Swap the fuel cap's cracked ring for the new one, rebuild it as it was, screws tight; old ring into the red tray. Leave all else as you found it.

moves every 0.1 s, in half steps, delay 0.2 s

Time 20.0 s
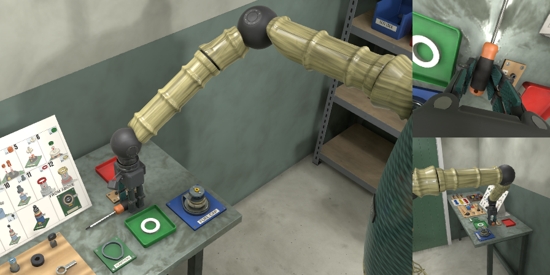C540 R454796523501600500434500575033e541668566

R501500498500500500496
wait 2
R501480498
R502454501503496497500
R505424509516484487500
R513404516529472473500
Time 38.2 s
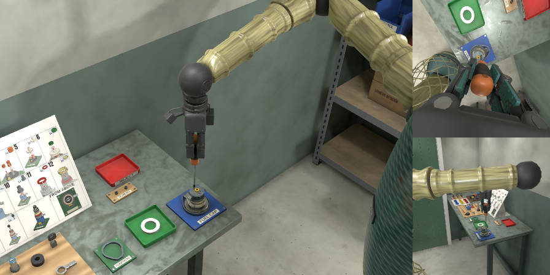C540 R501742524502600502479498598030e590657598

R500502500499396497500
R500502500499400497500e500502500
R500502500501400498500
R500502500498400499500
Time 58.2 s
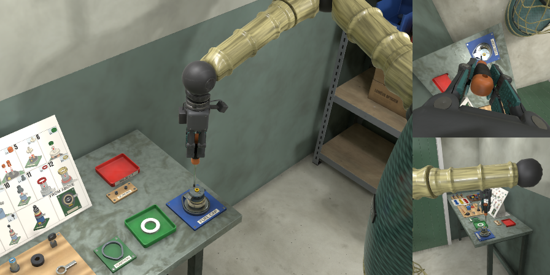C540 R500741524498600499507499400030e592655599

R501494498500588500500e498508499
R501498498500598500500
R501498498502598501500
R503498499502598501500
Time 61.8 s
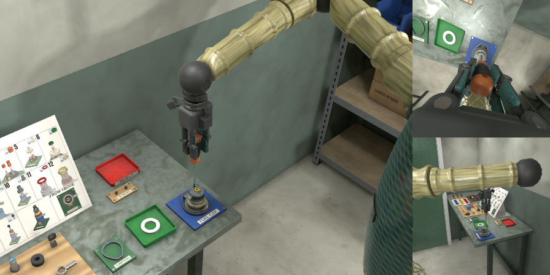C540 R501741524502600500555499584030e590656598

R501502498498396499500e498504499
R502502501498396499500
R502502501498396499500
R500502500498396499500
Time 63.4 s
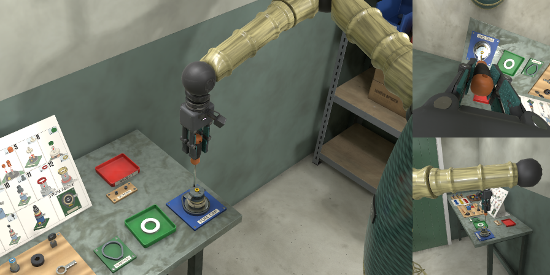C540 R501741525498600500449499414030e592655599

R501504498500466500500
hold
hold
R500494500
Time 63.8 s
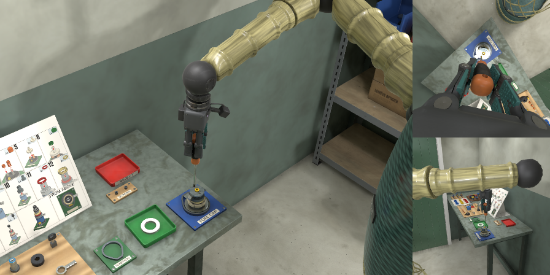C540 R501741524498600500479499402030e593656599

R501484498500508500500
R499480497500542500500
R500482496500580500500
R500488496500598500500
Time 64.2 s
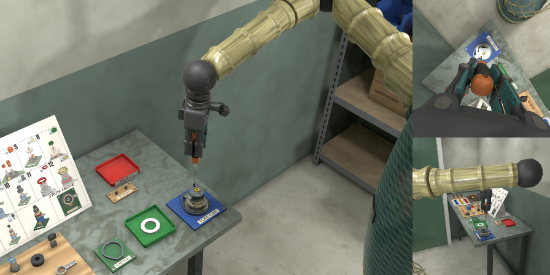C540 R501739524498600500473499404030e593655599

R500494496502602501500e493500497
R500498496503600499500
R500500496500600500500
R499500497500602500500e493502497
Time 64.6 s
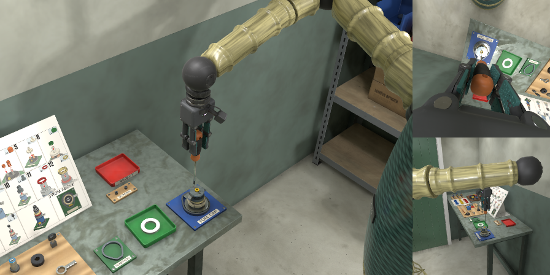C540 R501737524498600502416500446030e591654599

R500498496500602500500
R500498496502602501500
R500500496502602501500
R500498496502602501500e494502498
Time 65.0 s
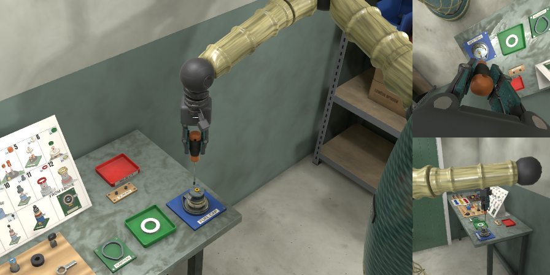C540 R500737523500600502402500520030e590653598

R500498496501600503500
R500500496499600502500
R498498495500602500500e494500498
R498498495502600501500
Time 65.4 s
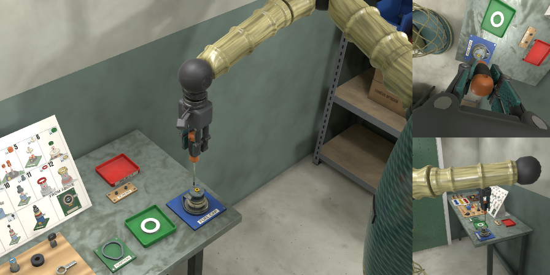C540 R500738523501600502443499582030e589653598

R498500495502600501500
R500498496500602500500e500502500
R500498496500602500500
R499500497502600501500
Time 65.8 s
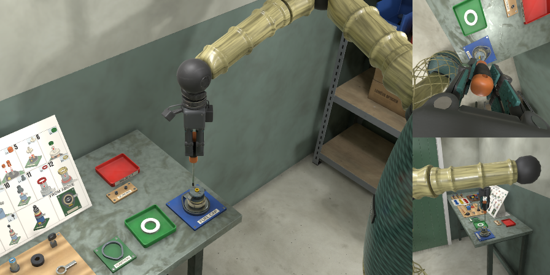C540 R500737522503600500526499597030e588653597

R499498497502600501500e502502501
R499498497502602501500
R501500498499600502500
R498498499499602502500
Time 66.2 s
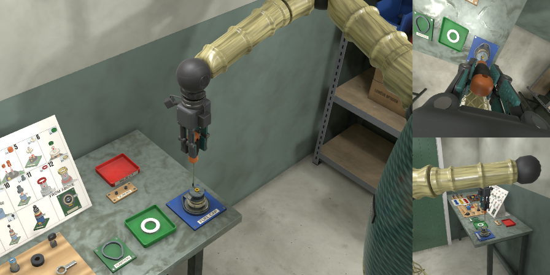C540 R500737521502600499585498552030e589653597

R498498499500594500500e502504501
R501500498503558499500
R501500498502522501500
hold
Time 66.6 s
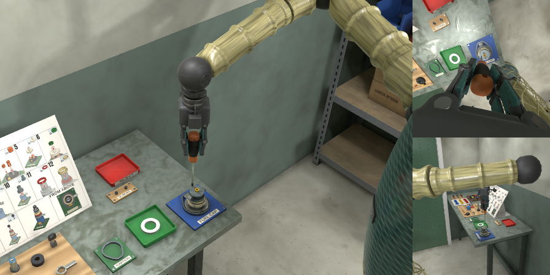C540 R499738521501600498600499491030e589653598

hold
hold
hold
hold
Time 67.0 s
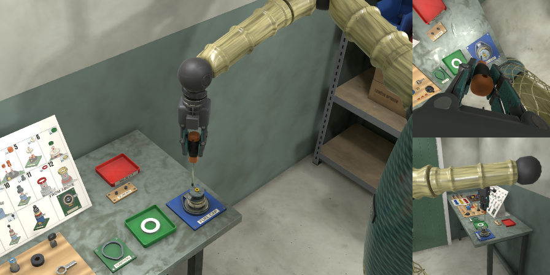C540 R499737521500600498599499490030e590653598

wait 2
R521506492
R539514486
R531514489498500499500
R511512496
R501514498
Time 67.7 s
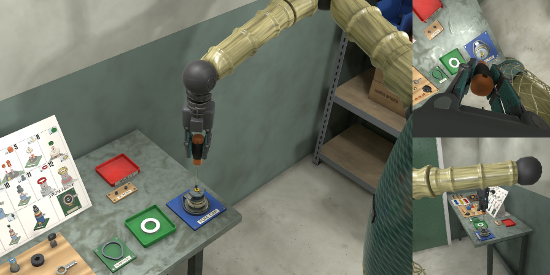C540 R504739520500600498599499490030e592654599

R499516497500494500500
R501508498500466500500
R503506499500436500500
R501506498498414499500e496504498
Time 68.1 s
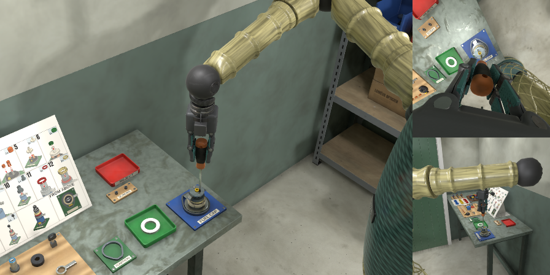C540 R505742520501600498600499495030e591654599

R501506498499404497500
R501506498498400499500
R503506499498398499500e496504498
R502504501498396499500
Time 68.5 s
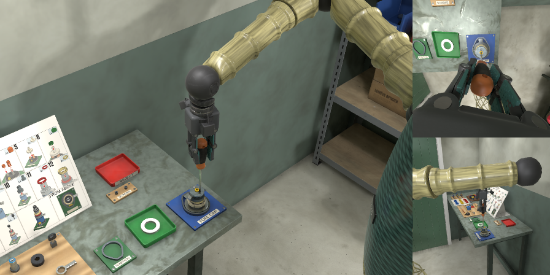C540 R505742519502600499577499564030e590654598

R502504501498396499500
R502504501498396499500e500502500
R500504500501396498500
R500504500501394498500e499504502
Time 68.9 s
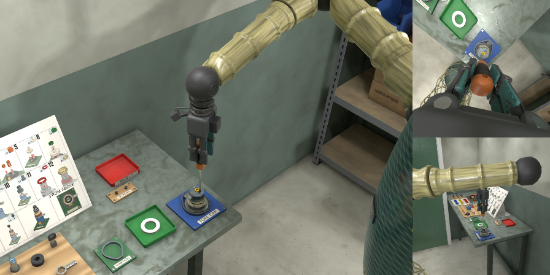C540 R505742520502600501509499600030e590654598

R500504500498394499500
R502504501498396499500
R500504500500396500500
R500504500500398500500e504504502
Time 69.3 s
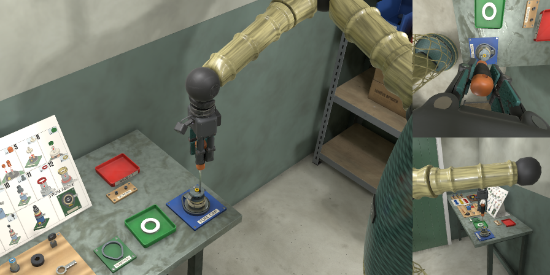C540 R505742520502600502444499583030e590654598

R500504500499398497500
R500504500499400497500
R500504500498398499500e506500502
R500504500498398499500
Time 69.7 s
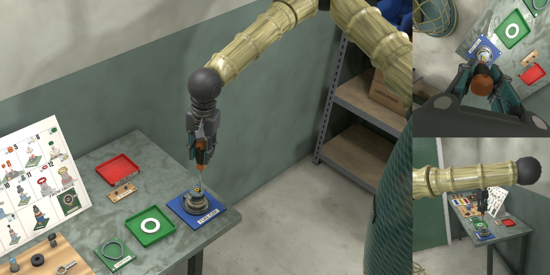C540 R505742520500600503402499521030e590653598

R500504500498400499500e506508502
R498504499501398498500
R499504497501398498500
R498506499498400499500
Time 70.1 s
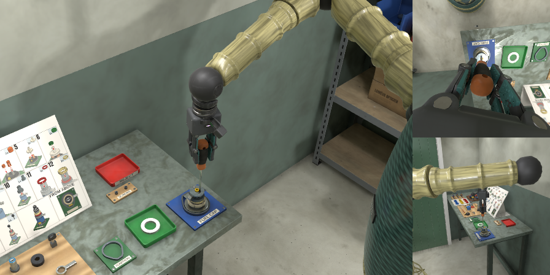C540 R505742520498600502415499447030e591654599

R500506500498400499500e506506502
R501504498498400499500
R501504498498410499500
R501506498498444499500
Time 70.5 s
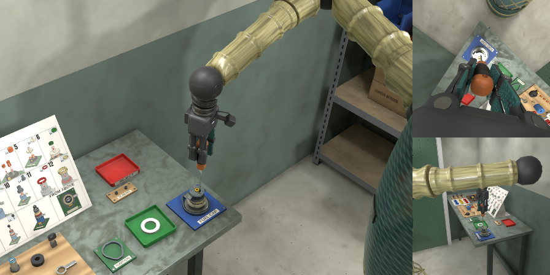C540 R505742520498600500474500403030e592654599

R501506498500480500500
hold
hold
R500496500498516499500
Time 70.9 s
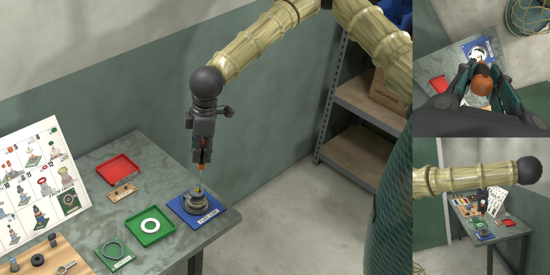C540 R505742520498600500508500400030e592653599

R500490500500538500500
R500488500500566500500e502504501
R501494498500588500500
R501498498500598500500
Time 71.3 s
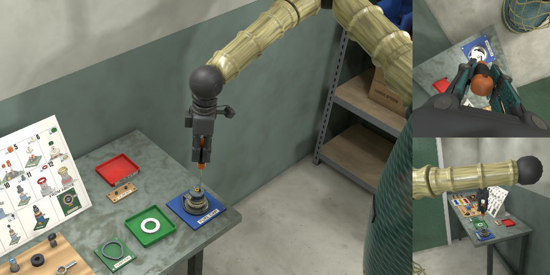C540 R505741520498600500489499401030e592653599

R500498500502600501500
R501498498502600501500e494502498
R501500498500600500500
R501500498500600500500
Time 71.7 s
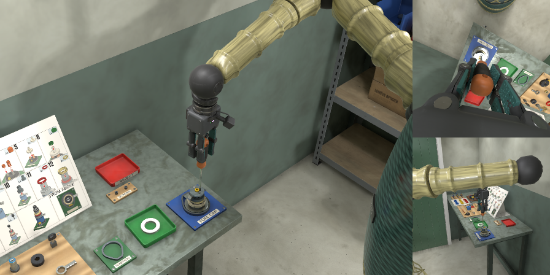C540 R505740520498600502419500442030e592653599

R501498498500600500500
R501498498500600500500e496502498
R500498500502600501500
R502500501502600501500
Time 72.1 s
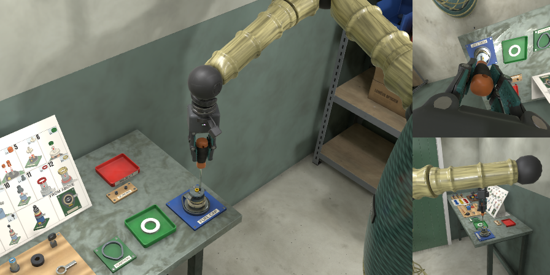C540 R505740520500600502400500504030e591653598

R501500498500600500500e496506498
R502498496500600500500
R501498498502602501500
R499498497502604501500
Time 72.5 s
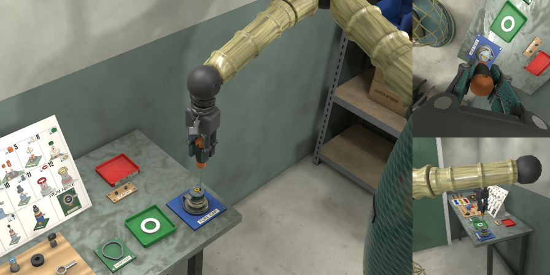C540 R505740520502600502437500578030e590653598

R500498496500606500500e500504500
R501500498502606501500
R500500500502602501500
R499498497501600503500e504506502
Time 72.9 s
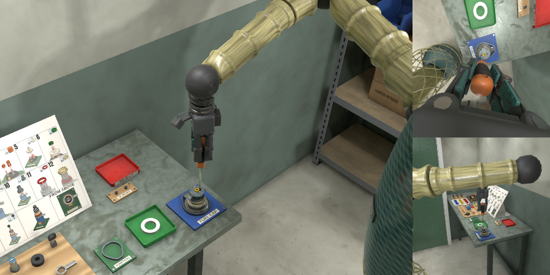C540 R505740520503600501512499599030e590653598

R499498497502600501500
R501500498500600500500
R501498498500602500500
R501498498502600501500e504504502
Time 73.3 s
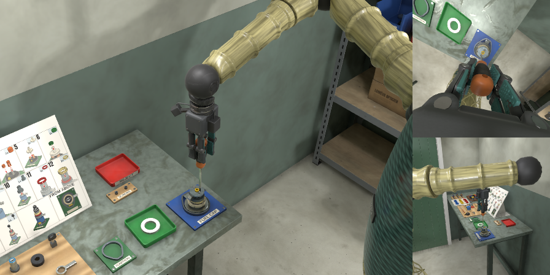C540 R505740519503600499571499571030e591653598

R498498499502596501500
R500502500500574500500
R500504500500548500500
R501506498500524500500
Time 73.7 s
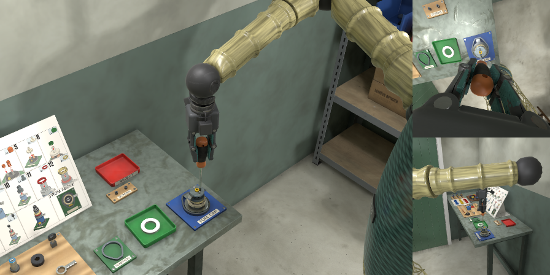C540 R505740520501600498600499506030e592654599

R499508497500502500500
R499506497500468500500
R501502498500436500500
R503502499500414500500e498504499
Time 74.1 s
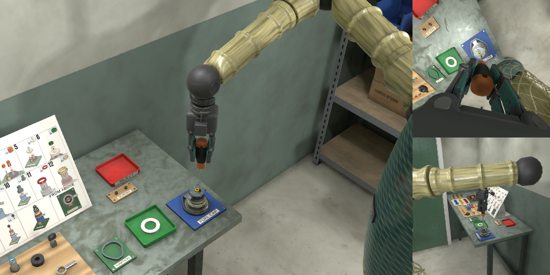C540 R505742520501600498600499495030e591654599

R503502499498404499500
R500502500498400499500
R501502498499398497500
R501502498501398498500e497504501
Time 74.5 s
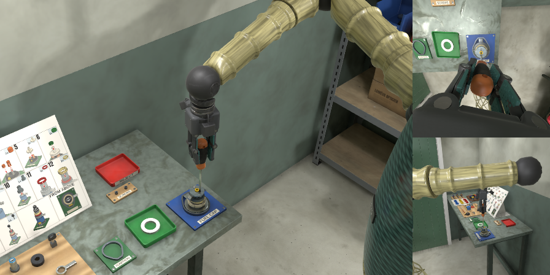C540 R505742520502600498583499556030e591654598

R501502498500398500500
R502502501498394499500
R502502501498394499500
R500502500498396499500e500502500
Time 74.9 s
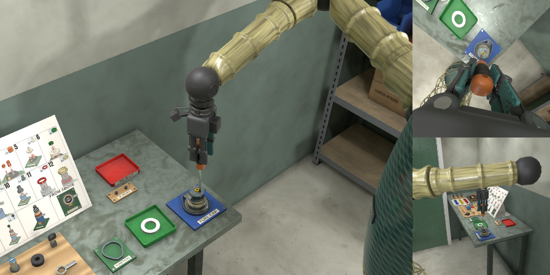C540 R505742520502600501509499600030e590653598

R500502500501396498500
R500502500500394500500
R500502500498396499500e502502501
R500502500498400499500
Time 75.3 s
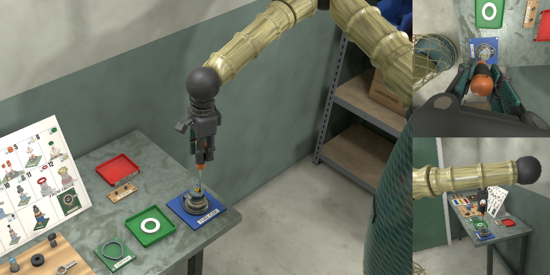C540 R505742520502600502443499582030e590653598

R500502500500400500500
R500502500501400498500e502502501
R498502499501400498500
R500502500500400500500
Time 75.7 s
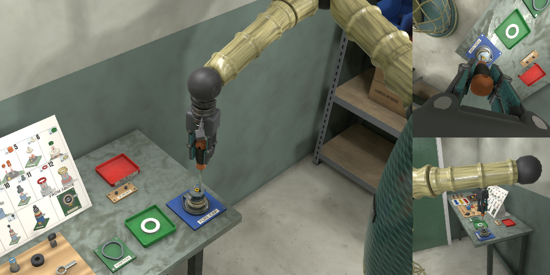C540 R505742520500600502401499511030e590653598

R500502500498400499500e506502502
R500502500500400500500
R499502497501400498500
R499502497501400498500e500502500
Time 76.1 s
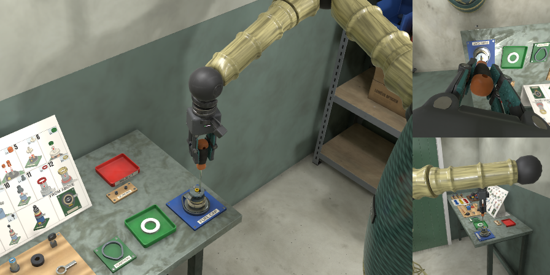C540 R505742520498600501415499447030e591653599

R499502497500400500500
R500502500498400499500
R500502500498408499500
R501502498500446500500e500506500
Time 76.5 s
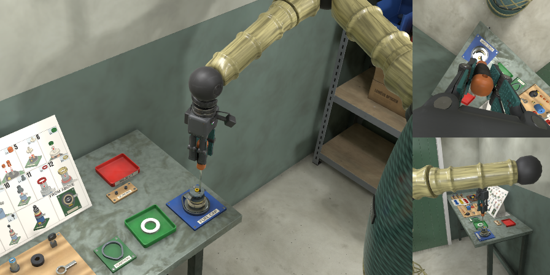C540 R505742520498600500475500403030e592653599

R499502497500482500500
hold
hold
R501496498500518500500
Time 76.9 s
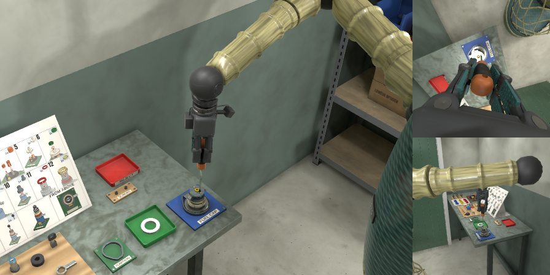C540 R505742520498600499509500400030e592653599

R500490500500538500500
R500490500500566500500
R501494498500588500500
R501498498502598501500e494500498
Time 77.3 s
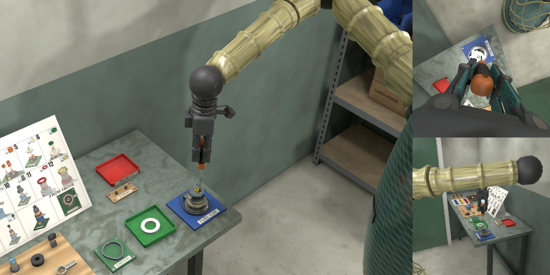C540 R505741520498600500489499401030e592652599

R500498500502600501500
R500498500500600500500
R501498498500600500500e494502498
R501498498500600500500
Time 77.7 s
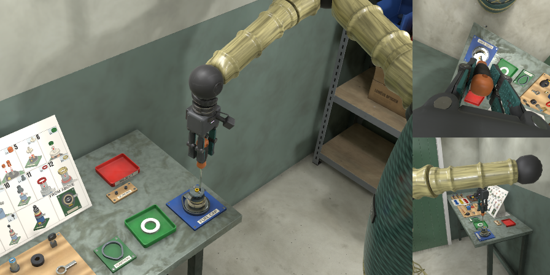C540 R505740520498600502425500434030e591652598

R501500498502602501500
R501500498502602501500e494500498
R501498498502600501500
R501498498500600500500e498504499
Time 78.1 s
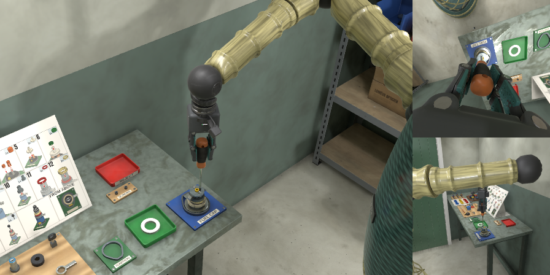C540 R505740520500600503400500504030e590652598

R501498498500600500500
R501500498500600500500
R501498498502602501500e503502503
R501498498502604501500
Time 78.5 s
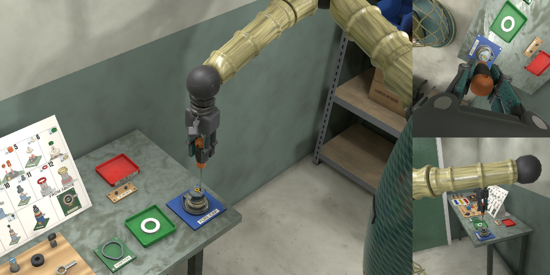C540 R505740520502600502430500572030e590652598

R501500498502604501500
R501500498502604501500
R499498497502604501500e502502501
R499498497500602500500
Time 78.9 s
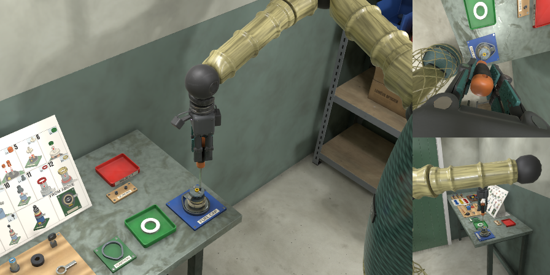C540 R505740520503600501502499600030e590652598

R501500498500600500500
R501498498502602501500e508504506
R501498498502600501500
R499500497502600501500
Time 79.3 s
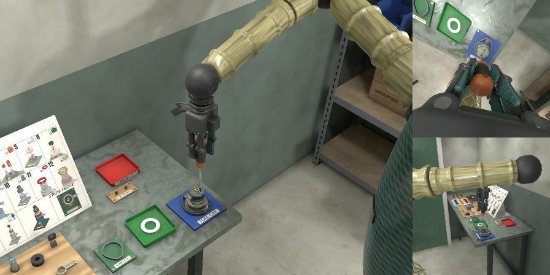C540 R505740520503600499577499563030e591653598

R498500499500596500500
R501500498500574500500
R501502498500548500500e502506501
R501506498502524501500
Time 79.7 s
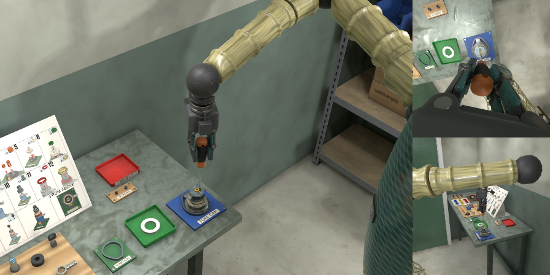C540 R505740520501600497600499501030e591652598

R500510500500502500500
R501506498500468500500
R501502498500434500500
R501502498500414500500
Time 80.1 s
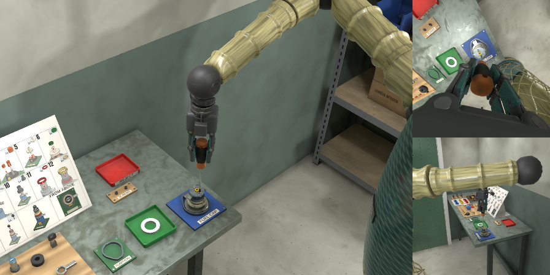C540 R505742520501600498600499495030e591653599

R500502500498404499500e496504498
R500502500498400499500
R502502501498398499500
R501502498500396500500e494504498
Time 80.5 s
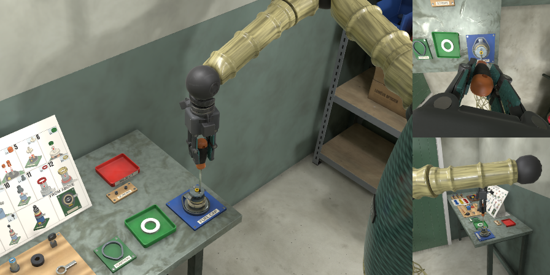C540 R505742519502600498583499556030e590653598

R501502498500394500500
R500502500498394499500
R500502500498394499500
R501502498500394500500e496506498
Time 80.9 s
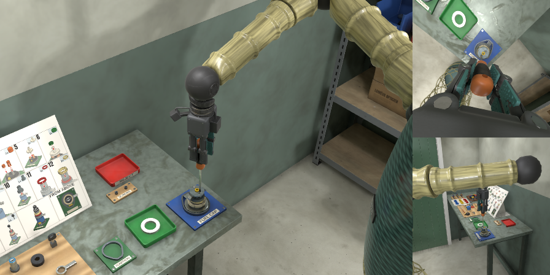C540 R505742520503600500519499598030e590653598

R501502498500394500500
R500502500498396499500
R500502500499396497500
R500502500499398497500e500502500
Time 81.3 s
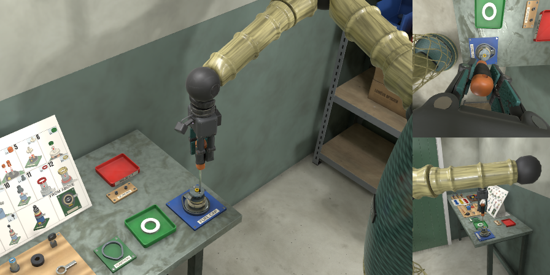C540 R505742520501600502443499582030e590653598

R500502500498398499500
R500502500498400499500
R500502500500398500500
R499502497501398498500e503504503
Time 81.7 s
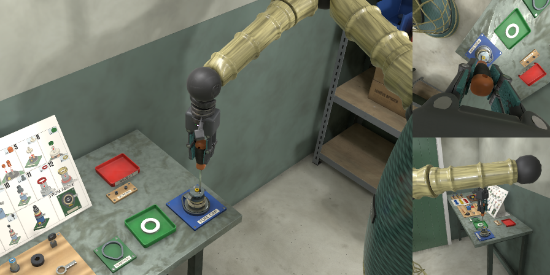C540 R505742520500600502401499512030e590652598

R498502499501400498500
R498502499499400497500
R500502500498398499500
R501504498498398499500e506506502
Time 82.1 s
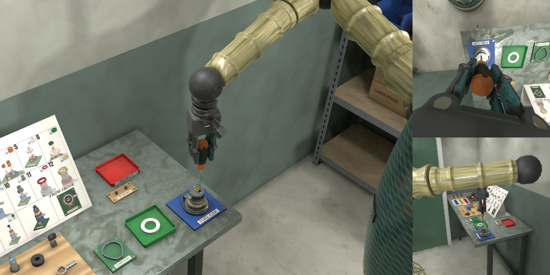C540 R505742520499600502415500448030e591652598

R501504498498398499500
R499504497499400497500
R499504497499410497500
R501504498500444500500
